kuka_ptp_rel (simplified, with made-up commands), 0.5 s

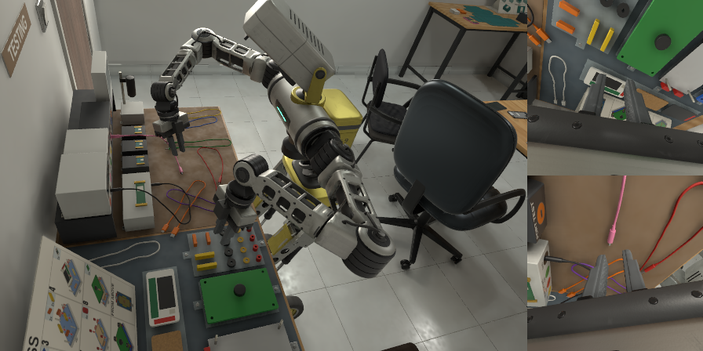R joints 96 47 -105 105 -71 71 110, 399 -145 86, -17 27 -95, -85 -53 0, 22. L joints 117 78 -104 134 -91 90 -111, 354 299 184, 25 6 -97, -25 97 0, 26. Torso joints 371. Base. Camera 523 797 902, -32 -65 -69, -94 30 15

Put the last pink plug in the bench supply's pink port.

R: PTP_REL {A1 -1.21, A2 3.61, A3 -2.71, A4 5.73, A5 -8.08, A6 -9.26, A7 24.32}
